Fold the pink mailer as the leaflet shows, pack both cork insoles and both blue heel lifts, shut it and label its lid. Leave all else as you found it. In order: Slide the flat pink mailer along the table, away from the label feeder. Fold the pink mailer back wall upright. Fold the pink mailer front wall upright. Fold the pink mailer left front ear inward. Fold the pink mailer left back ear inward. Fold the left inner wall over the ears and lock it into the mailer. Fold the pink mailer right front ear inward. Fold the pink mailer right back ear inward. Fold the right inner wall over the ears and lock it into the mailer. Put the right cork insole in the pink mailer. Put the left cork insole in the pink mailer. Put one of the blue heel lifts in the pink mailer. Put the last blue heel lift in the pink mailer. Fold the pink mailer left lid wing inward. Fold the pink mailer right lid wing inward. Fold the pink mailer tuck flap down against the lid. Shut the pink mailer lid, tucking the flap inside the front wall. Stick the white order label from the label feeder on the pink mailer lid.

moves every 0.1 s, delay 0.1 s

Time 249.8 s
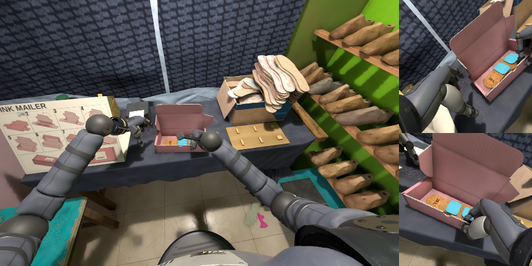C550 R492645354470595500498499600000t516539623i517549624m507545563r490542556l478541551e568625281 L441629359516598507474511404061t515505624i515401625m506457574r490460566l479461559e394606263 E490550

hold
hold
L500502502
hold
hold
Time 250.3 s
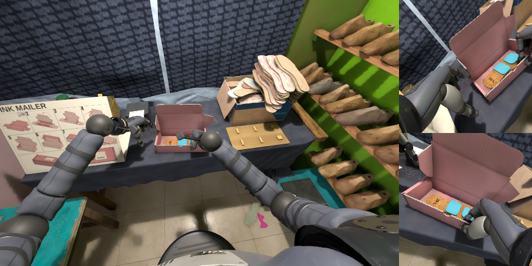C550 R492645354470595500498499600000t516539623i517549624m507545563r490542556l478541551e568625281 L441629359516598507474511404060t515505624i515402626m506457574r490460566l479461559e394606263 E490550

hold
R500501501500500500500
hold
hold
hold
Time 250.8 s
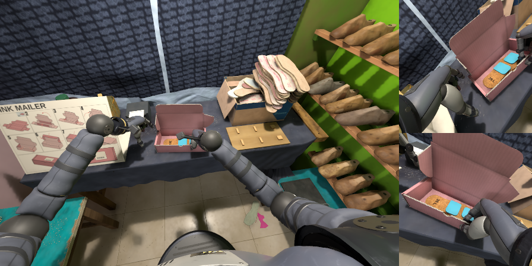C550 R492645353470595500498499600000t516538623i517549624m507545563r490542556l478541551e568625281 L441629359516598507474511404060t515505624i515402626m506457574r490460566l479461559e394606262 E490550

R500500500
hold
hold
hold
Rt505536479
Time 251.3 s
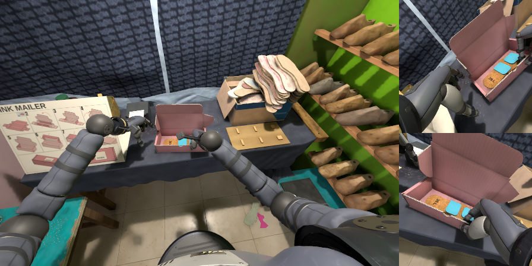C550 R492645353470595500498499600000t516538623i517549624m507545563r490542556l478541551e568625281 L441629359516598507474511404060t515505624i515402626m506457574r490460566l479461559e394606263 E490550

Rt502520492i504482491 L499500500t500492500i500508500
Rt500499500i500501500 L496499500t500488500i500511500
R501497499t500497500i500502500 L494498499t499488500i500510500
R503492497499500499500t500496500i500503500 L493498498t499489500i500510500
R505483495t500496500i499503500 L498499495499499500500t500489500i500510500
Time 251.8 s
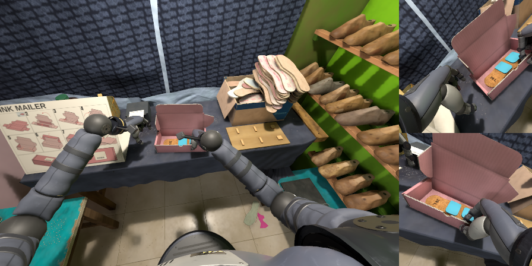C550 R493643353471596500499500600000t516535624i517552625m507545563r490542556l478541551e568624281 L439629358516598507474511404041t515492625i515414626m506457574r490460566l479461559e393606262 E490550

R507473496t500493500i499510500m500500502r500499502l500499501 L505499493498497499500t500490500i500510500
R512471497500499498500t500485500i498520500m500497504r500497503l501498505 L511500489497495497500t500490500i500511500
R520476499501498495500t500479500i499527500m500500505r500498506l500499504 L516501486495493495500t500491500i500505500
R527483500501497491500t499474501i499529501m500498506 L519502485494492494500t500493500i500506500
